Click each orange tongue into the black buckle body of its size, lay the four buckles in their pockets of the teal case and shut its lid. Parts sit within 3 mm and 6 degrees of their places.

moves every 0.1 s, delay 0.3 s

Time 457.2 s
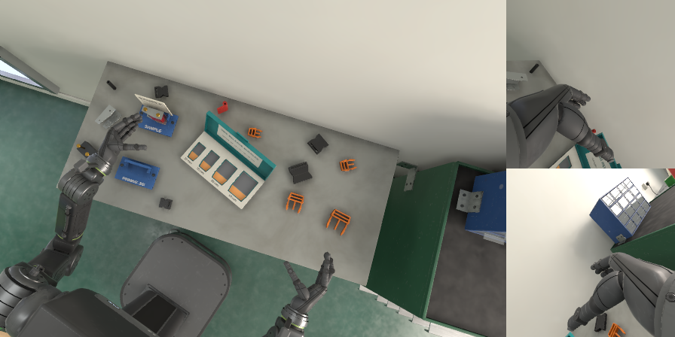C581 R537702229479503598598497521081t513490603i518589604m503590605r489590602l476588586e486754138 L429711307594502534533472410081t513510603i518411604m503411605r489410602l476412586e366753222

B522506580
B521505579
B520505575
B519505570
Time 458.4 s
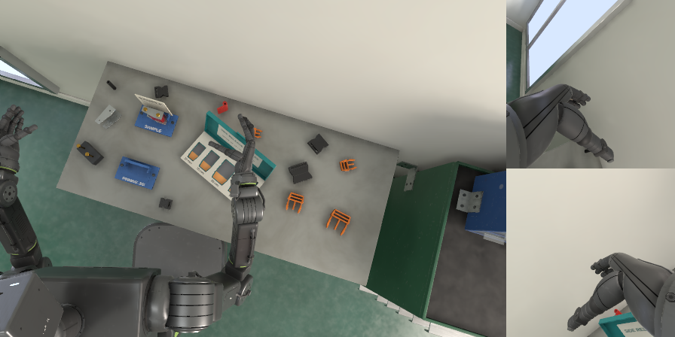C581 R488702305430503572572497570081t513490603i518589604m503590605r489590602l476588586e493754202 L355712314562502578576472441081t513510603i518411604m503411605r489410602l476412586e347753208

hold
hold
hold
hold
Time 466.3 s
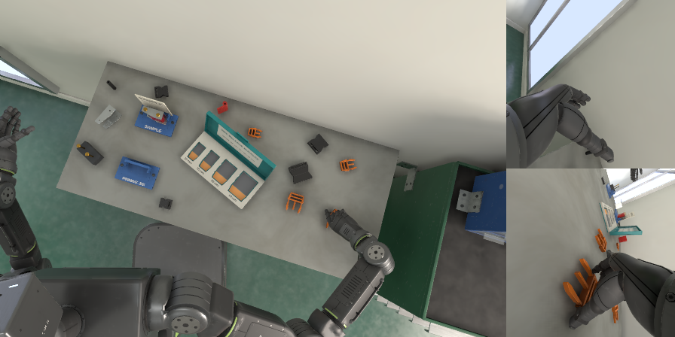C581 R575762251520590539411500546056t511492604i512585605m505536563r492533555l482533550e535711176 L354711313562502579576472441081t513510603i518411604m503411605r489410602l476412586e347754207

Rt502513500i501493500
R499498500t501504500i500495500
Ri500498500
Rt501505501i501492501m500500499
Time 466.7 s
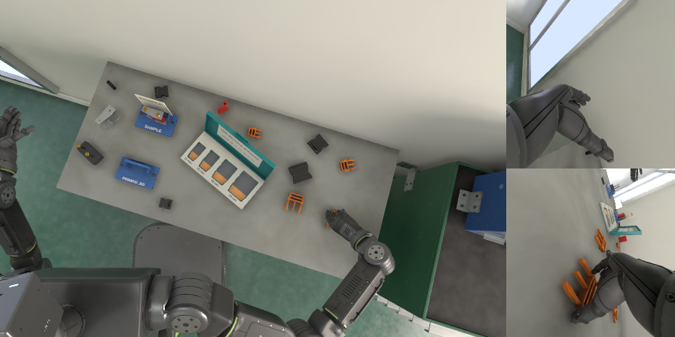C581 R575762251520590539411500546045t511500605i512577605m505536563r492533555l482533550e535711176 L355711313562502579576472441081t513510603i518411604m503411605r489410602l476412586e347754208

Rt501512500i501488500m500500497r500500498l500500498
Rt501515500i501486500l501500498
Rm500500497r500500497
R499497499500502500500t501515499m500500497l501501498
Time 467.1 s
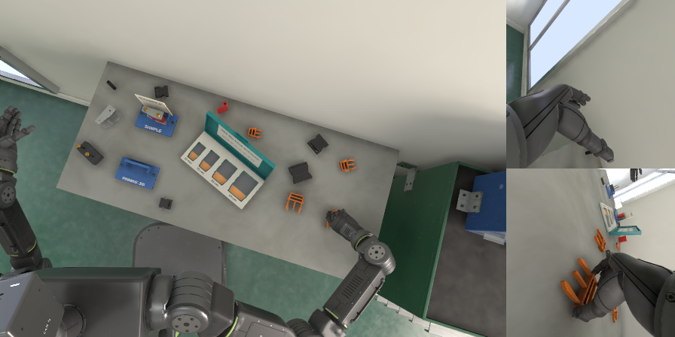C581 R575762251520590539411500546040t512503605i512574605m505536563r492533555l482533550e535711176 L355711313562502579576472441081t513510603i518411604m503411605r489410602l476412586e347754208

R499494499500506500500i501487499r500500498
R499490500500512500500t501514499m500500497r500500498l500500498
R498487501500517500500e492497484
R497485501500521500500m500500497r500500498l500500498e489499482
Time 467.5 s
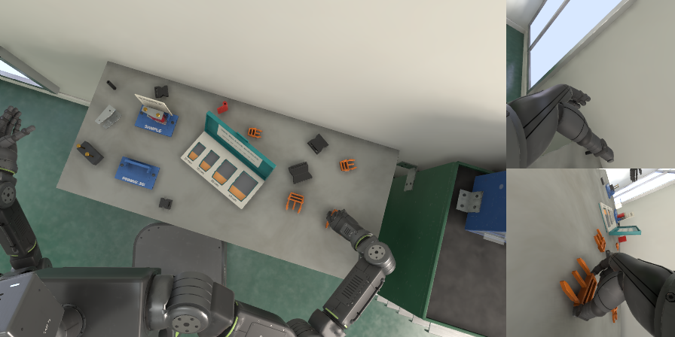C581 R575761251520590539411500546038t512504605i513573606m505537559r492533553l483533548e535711175 L355711313562502579576472441081t513510603i518411604m503411605r489410602l476412586e347754208

R497486502500523500500e487505484
R497487504501524500500e484512487
R497490506501524500500t500514500m500501498r500501498l500501499e484517491
R497492507501524500500e484519494
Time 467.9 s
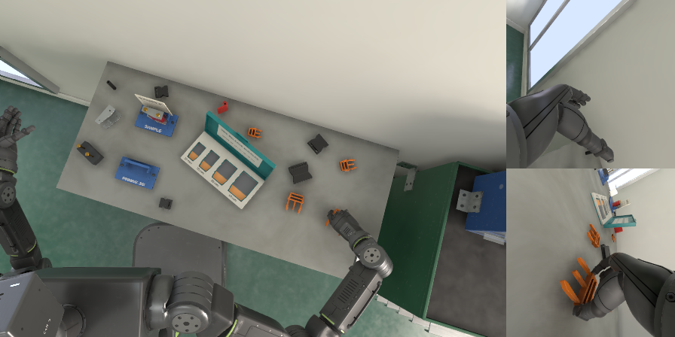C581 R575758251526590534420500560038t512504604i513573605m505537555r492533550l482533545e533710171 L355711313562502579576472441081t513510603i518411604m503411605r489410602l476412586e347753207

R496495508500524500500e484521498
R496497509500524500500e486519500
R495498510500524500500
R495499510500524500500
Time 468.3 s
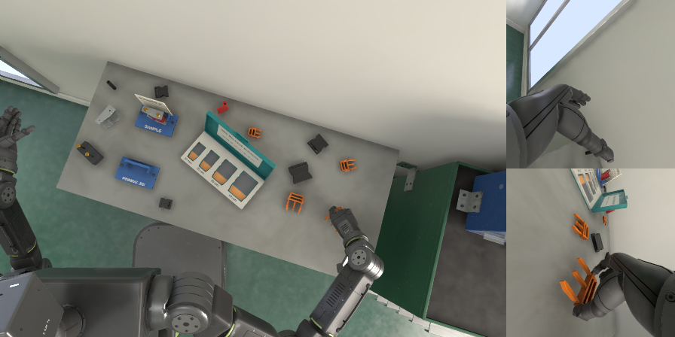C581 R575755253535590526440500580038t512504605i513573605m505537553r492534548l482534544e528715167 L355711313562502579576472441081t513510603i518411604m503411605r489410602l476412586e347753207

R495499510500524499500r500501499l500501499
R496499510501524499500
R496499510501524500500
R496499511501524500500
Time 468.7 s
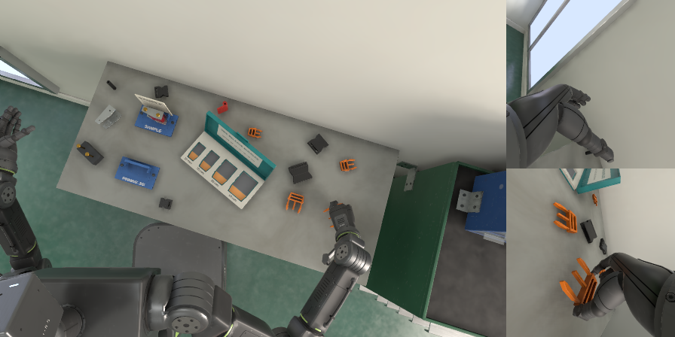C581 R574754255540590517461500592038t512504605i513573605m505538553r492534548l482534544e525720167 L355711313562502579576472441081t513510603i518411604m503411605r489410602l476412586e347753207

R496499511500524500500r499501500
R496499511500524500500e499513514
R496499510500524500500e501511515
R496499510500524500500e502511518
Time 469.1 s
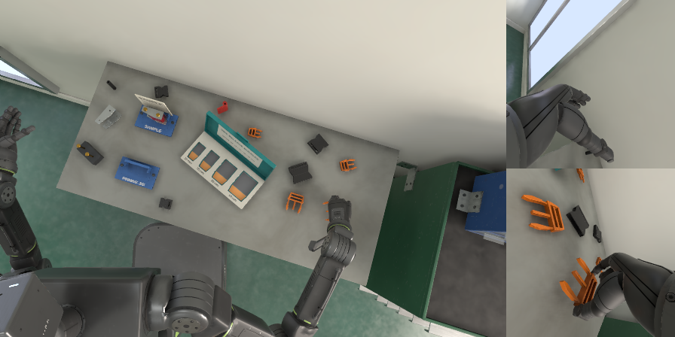C581 R573754258543590504490500600038t512504605i513573605m505538553r492535547l482535543e523723169 L355711313562502579576472441081t513510603i518411604m503411605r489410602l476412586e347753207

R497499510500524500500
R497499510500524500500
R497499510500524499500e504510524
R497499510500524499500e509503522
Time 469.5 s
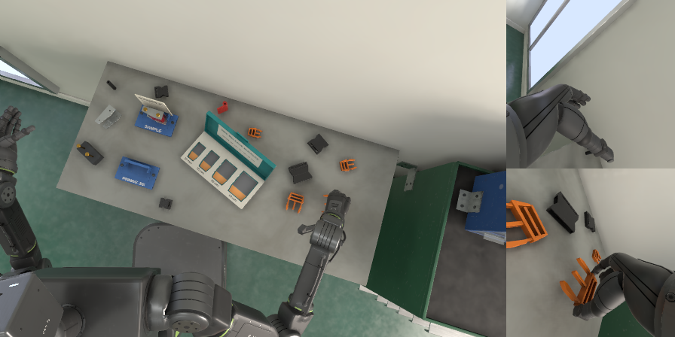C581 R572754261543590492518500598038t512504605i513573605m505538553r491536547l482535543e523727174 L355711313562502579576472441081t513510603i518411604m503411605r489410602l476412586e347753207

R497499510500524500500e517492520
R498500509500524500500e535466514
R499502507500524500500e553432512
R500505505500524499500e561408519
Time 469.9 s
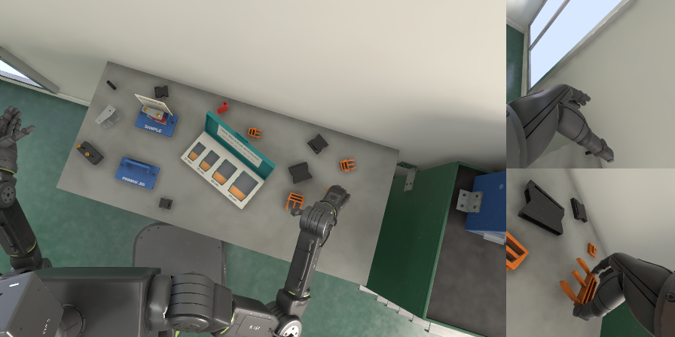C581 R571754265539590481544500590038t512504605i513573605m505538553r491536547l482535543e524731182 L355711313562502579576472441081t513510603i518411604m503411605r489410602l476412586e347753207

R500508503500524500500e554403533
R499511503500524500500e539417545
R498512503500523500500e525434550
R498512503500520500500e514455545
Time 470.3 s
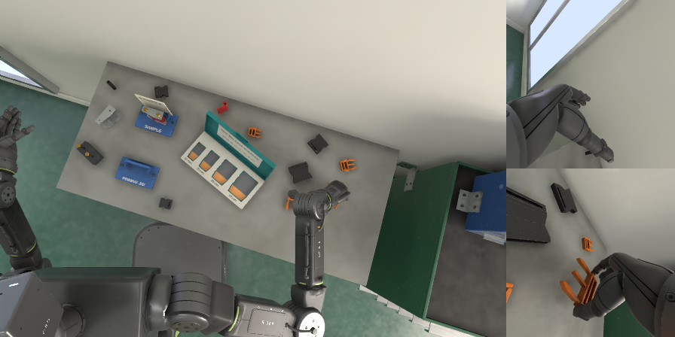C581 R571755267533590471566500575038t512504605i513573605m505538553r491536547l482535543e538714186 L355711313562502579576472441081t513510603i518411604m503411605r489410602l476412586e347753207

R499510502501516501500e507472535
R499507500501511501500
hold
R499500499
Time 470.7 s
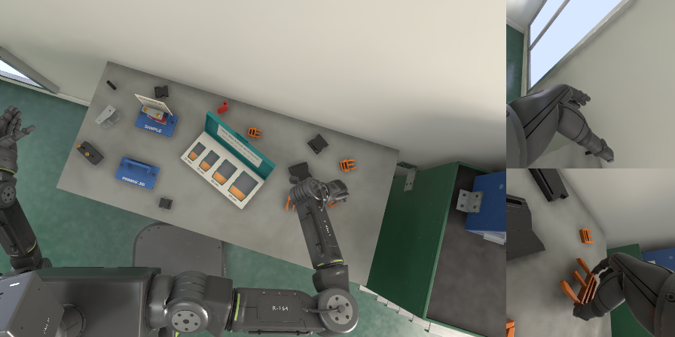C581 R570760268525590463583500555038t512504605i513573605m505538553r491536547l482535543e549690201 L355711314562502579576472441081t513510603i518411604m503411605r489410602l476412586e347753207

hold
hold
Rt501510500i500490500
R500498499t500503500i500497500
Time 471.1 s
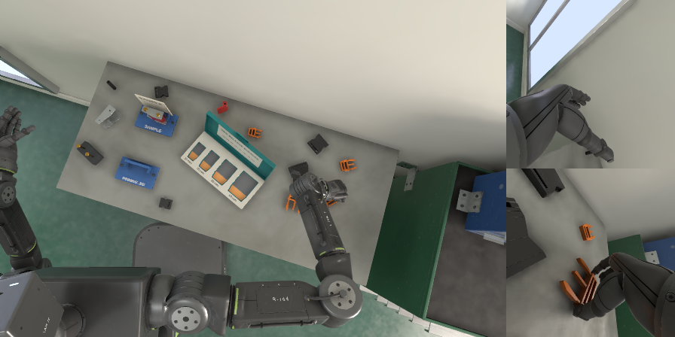C581 R570762268520590462588500547038t512504605i513573605m505538553r491536547l482535543e549686206 L355711313562502579576472441081t513510603i518411604m503411605r489410602l476412586e347753207

Rt500499500i500501500
Rt500499500
Rt500498500i500502500
R499498500t500498500i500502500
R498496500503501501500t500495500i500507500m500500501r500500501l500500501
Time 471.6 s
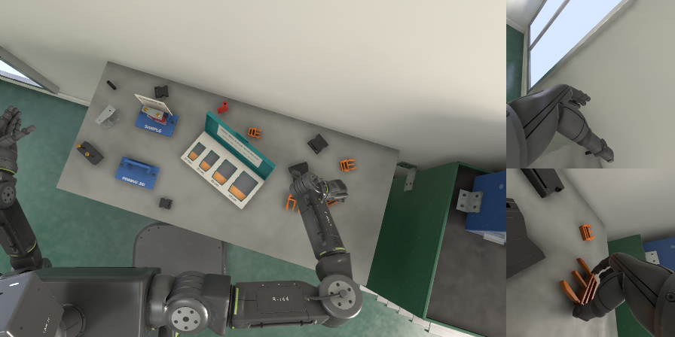C581 R570762268520590462588500547040t512503605i512574605m505538553r491536547l482535543e549686206 L355711314562502579576472441081t513510603i518411604m503411605r489410602l476412586e347753207

R497493500507502503500t500491500i500510500m500499505r501498503
R495489501513503506500m500498506r500499505l501498504e496517472
R493487502517503508500t501496500m500499506r500499503l501497504e493525464
R491485505520504509500m500500505r500500502l501498504e491527466
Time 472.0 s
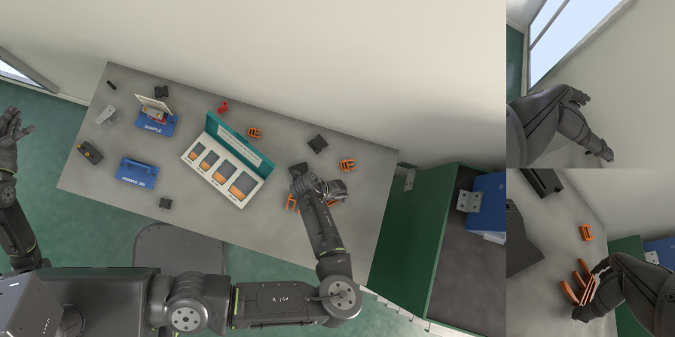C581 R570761268520590462588500547044t512501605i512576605m505538553r491536547l481535543e549686206 L355711313562502579576472441081t513510603i518411604m503411605r489410602l476412586e347753207

R487485508521504510500r500500502l500500503
R482487512522504510500
R478489516522504510500r500500502l500500502
R473490521522504509500m500500501r500500502
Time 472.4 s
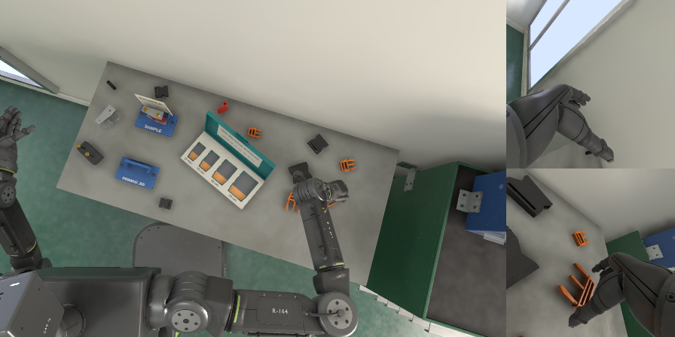C581 R568758270511597477590500544055t513493604i512586605m505536560r492534552l482533547e548693196 L355711313562502579576472441081t513510603i518411604m503411605r489410602l476412586e347754207

R469492524522504509500
R465495527522504509500r500500501e497510501
R464498528522504509500
R465502528521504508500
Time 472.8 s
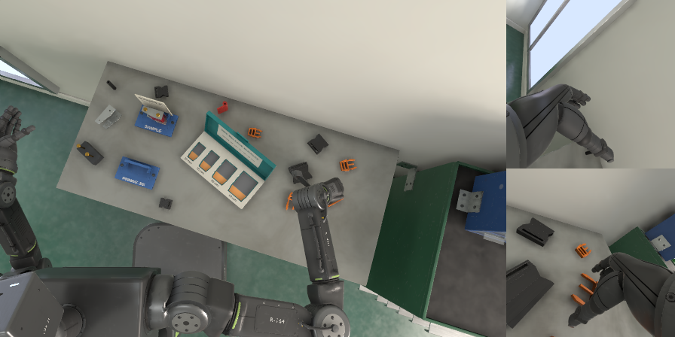C581 R561754275500600501592500539055t513493604i512586605m505536562r492534554l482533550e545699190 L355711313562502579576472441081t513510603i518411604m503411605r489410602l476412586e347753207

R468507525520503507500
R475511519517503506500
R482514513513502505500e496512502
R489511506508501503500
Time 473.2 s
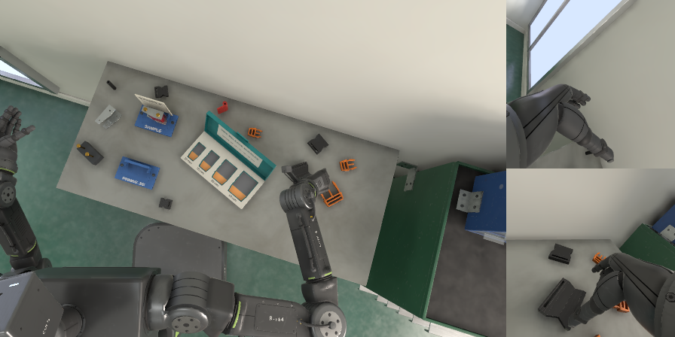C581 R550753285491596525594500535055t513493604i512586605m505536562r492534555l482533550e544703191 L355711313562502579576472441081t513510603i518411604m503411605r489410602l476412586e347753207

hold
hold
hold
hold
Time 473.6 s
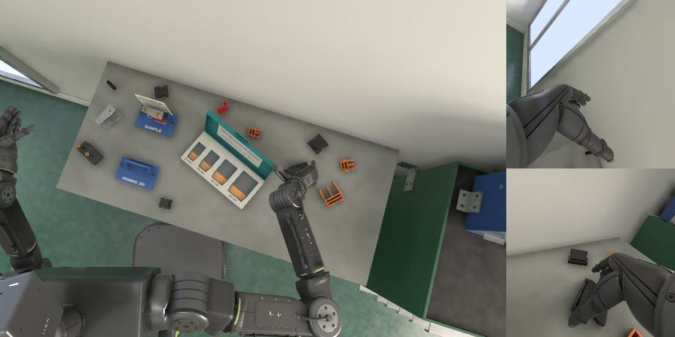C581 R543757291486590541595500532055t513493604i512586605m505536563r492534555l482533550e543707192 L355711314562502579576472441081t513510603i518411604m503411605r489410602l476412586e347753207

hold
hold
R500499499
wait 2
R500507500
R500513501
R500512501
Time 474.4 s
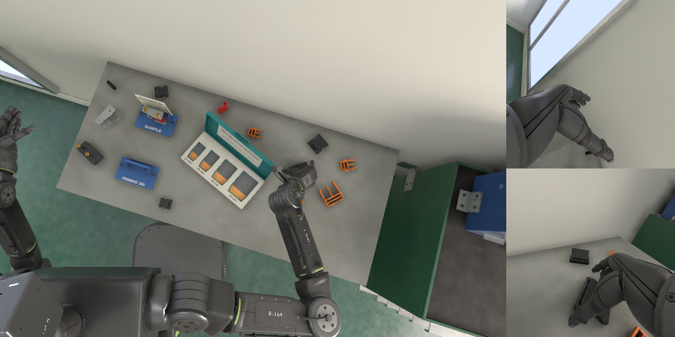C581 R543758291486590542595500532055t513493604i512586605m505536563r492534555l482533550e543707192 L355711313562502579576472441081t513510603i518411604m503411605r489410602l476412586e347753207

R500507500
hold
hold
hold
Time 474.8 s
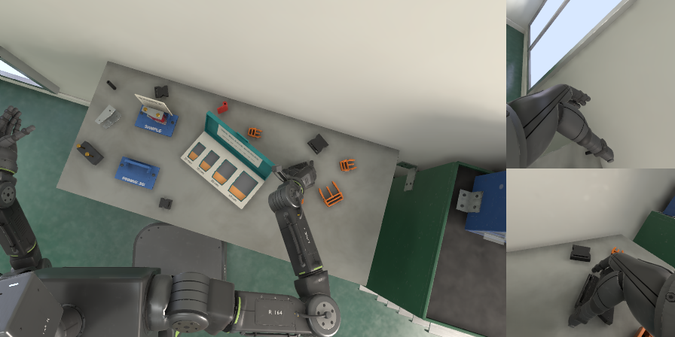C581 R543761292486590542595500532055t513493604i512586605m505536563r492534555l482533550e543708193 L355711314562502579576472441081t513510603i518411604m503411605r489410602l476412586e347753207

Rt500504500i500497500
R500499498t500509500i500491500
Rt500513500i500488500
Rt500504500i500497500
Rt500507500i500493500m500500499l500500499
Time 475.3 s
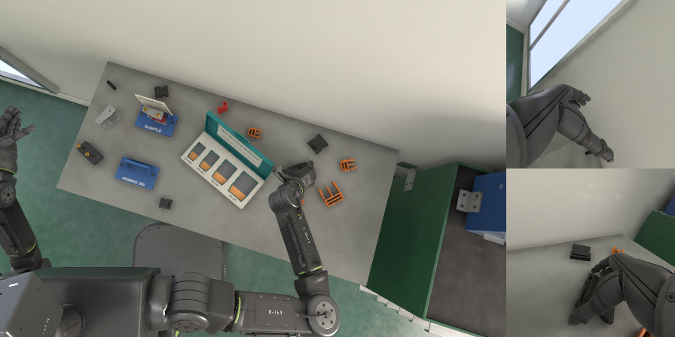C581 R543762292486590542595500532052t513495605i513583605m505536563r492534555l482533550e543708193 L355711313562502579576472441081t513510603i518411604m503411605r489410602l476412586e347753207

Rt500511500i501488500m500500497r500500498l501500498
R499499499t500515500i501484500
R500497499i501486500m500500497r500500498l501500498
R506488498500497500500t501515499i501485499m500500497r500500498l501500498
R515480497500494500500r500500498
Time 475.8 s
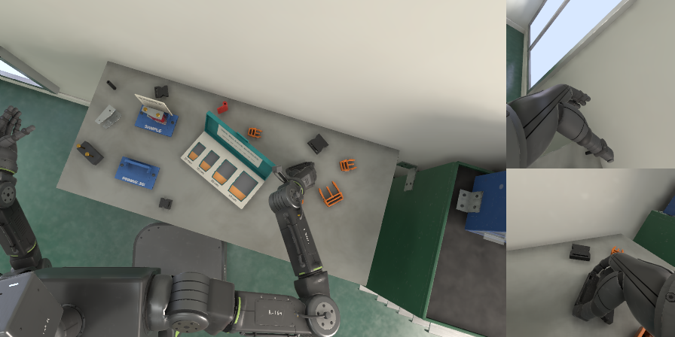C581 R543762291486590542595500532039t513504604i513574605m505536561r492534554l482533549e542708192 L355711314562502579576472441081t513510603i518411604m503411605r489410602l476412586e347753207

R530484496500490500500m500500497r500500498l500500498
R540494495500488500500
R538507495500490499500i501486500m500500497r500500498l500500498e498500491
R528514496501493499500e497505495
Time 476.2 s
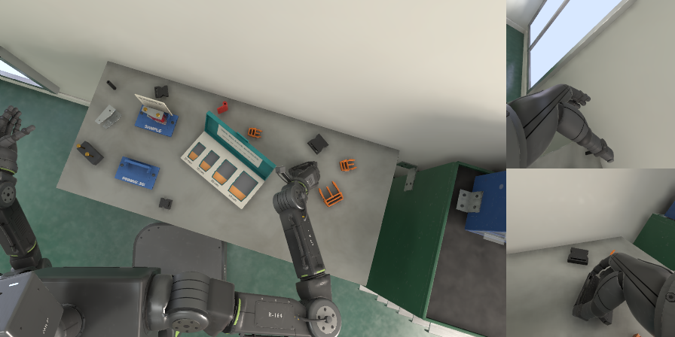C581 R546758291484590541593500536038t513504604i513573605m505536557r492534552l483533547e543707191 L355711314562502579576472441081t513510603i518411604m503411605r489410602l476412586e347753207

R515513497m500501498r500500498l500501498
hold
hold
Rm500501499r500501499l500501499
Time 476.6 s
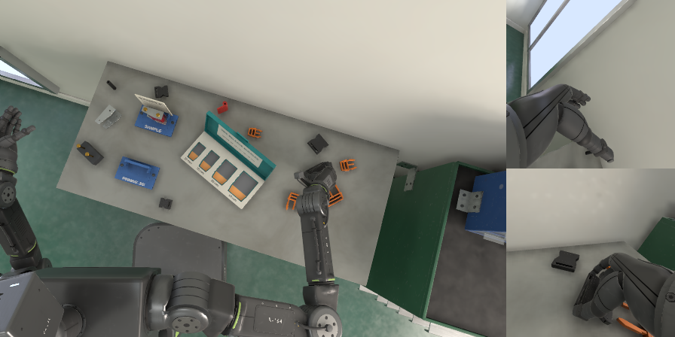C581 R557760290479590539589500546038t513505604i513574605m505536554r492534550l482533545e543705188 L355711313562502579576472441081t513510603i518411604m503411605r489410602l476412586e347753207

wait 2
R501499496
R503500493r499501499l500501500
R505500488
R507499483e492507485
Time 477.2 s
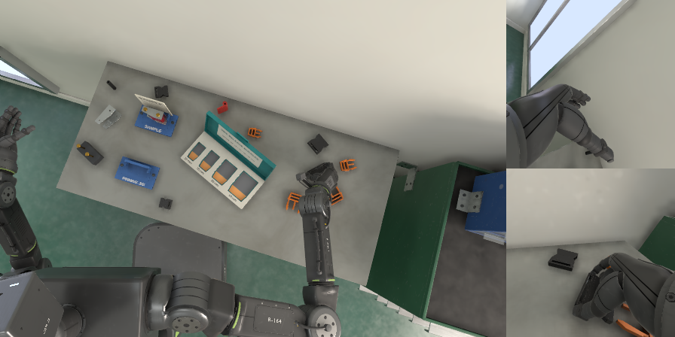C581 R558761290480590539588500547039t513505604i513574606m505538552r492535548l482534543e542706188 L355711313562502579576472441081t513510603i518411604m503411605r489410602l476412586e347753207

R509499480e489511482
R510499479e487514481
R510500479e489508482
R509500480500501500500e491504484
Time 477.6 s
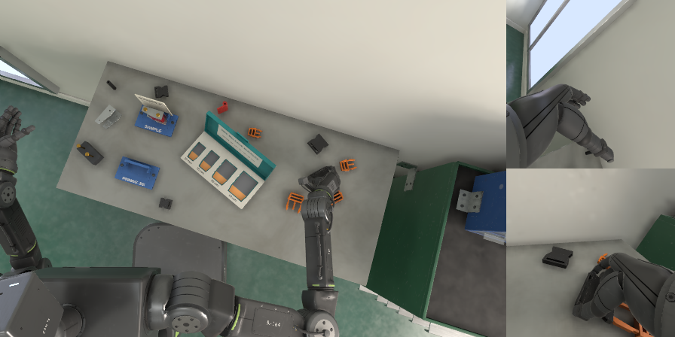C581 R560762286480590539588500547039t513505604i513574606m505538552r491535547l482535543e541707185 L355711314562502579576472441081t513510603i518411604m503411605r489410602l476412586e347753207

R508499486500507500500
R506499492500513500500
R504499498500517500500
R503500500500519500500
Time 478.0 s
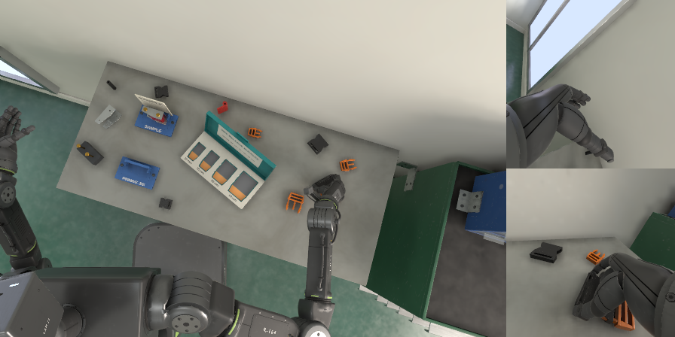C581 R564762280480590539589500546039t513505604i513574606m505538552r491535547l482535543e537710179 L355711313562502579576472441081t513510603i518411604m503411605r489410602l476412586e347753207

R503500500500519500500
R502500500500520500500
R503499500500520500500e497513512
R503499500500520500500
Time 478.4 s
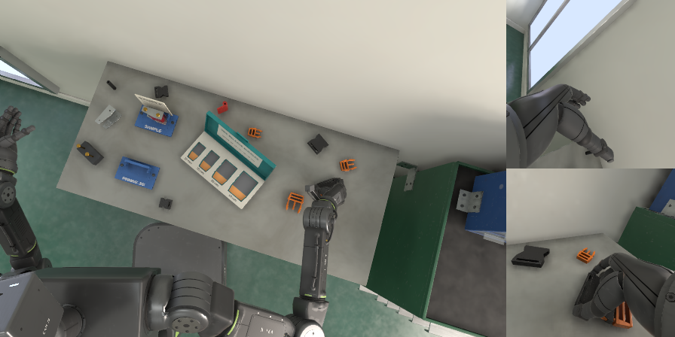C581 R566762279487590542596500529039t513505604i513574606m505538552r491535547l482535543e535715178 L355711313562502579576472441081t513510603i518411604m503411605r489410602l476412586e347753207

R503500499500519500500
R503500499499519500500t502515500i500485499r500501500
R502500499499520500500
R503499499499520500500
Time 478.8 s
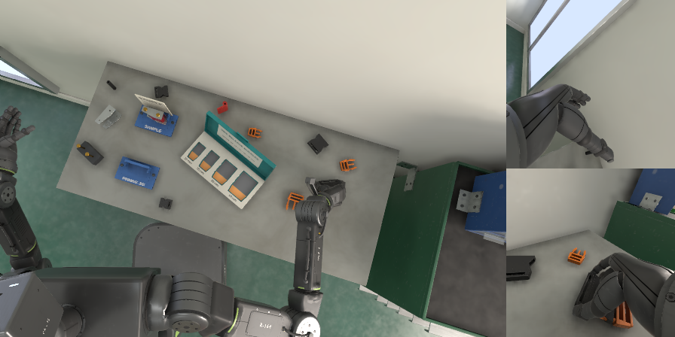C581 R568761279497590544600500507039t513505604i513574606m505538552r491535547l482535543e533720182 L355711313562502579576472441081t513510603i518411604m503411605r489410602l476412586e347753207

R503499498500520500500e507498516
R503499498500518500500e529461516
R502499496500513500500e534450512
R500499495e526457507
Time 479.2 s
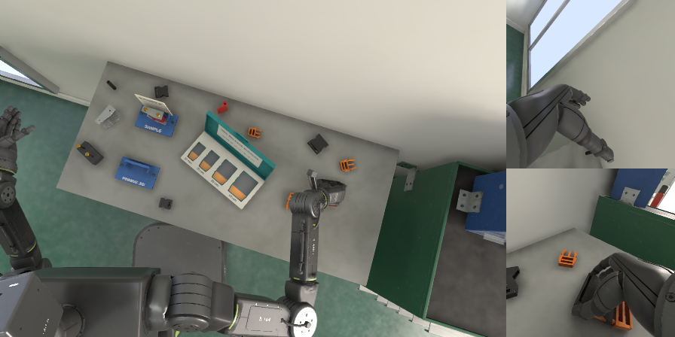C581 R569761279507590543599500484039t514504605i513573605m505538552r491536547l482535543e532724187 L354711313562502579576472441081t513510603i518411604m503411605r489410602l476412586e347753207

Re512478503
R498499497
Rt499515499i501486499
hold
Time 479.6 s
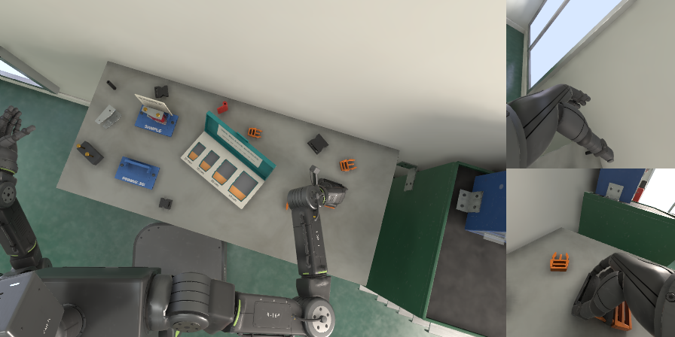C581 R570761278513590542596500471039t514504605i512573605m505538552r491536547l482535543e540712191 L355711314562502579576472441081t513510603i518411604m503411605r489410602l476412586e347754207

hold
Rt500508500i500493500 L499499499498502503500
R499498499t501500500i500500501e503494501 L498499498496505506500
Rt501499500i500501500e503493502 L498498497494508510500
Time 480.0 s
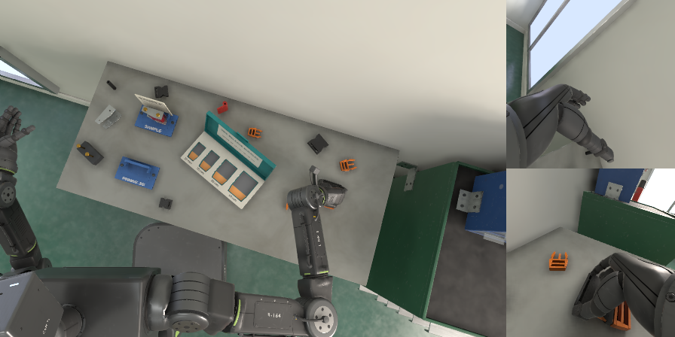C581 R570761277513590542596500471039t513504605i512573605m505538552r491536547l482535543e541710191 L355711313562502579576472441081t513510603i518411604m503411605r489410602l476412586e347753207

Rt500498500i500501500 L497498496492511513500
Rt500498500i500501500 L497497496491512516500
R500498499t500497500i500502500 L496497496490512517500
R500490499t500493500i500508500m500499504r500498502l500498502e504491500 L497497495490512518500
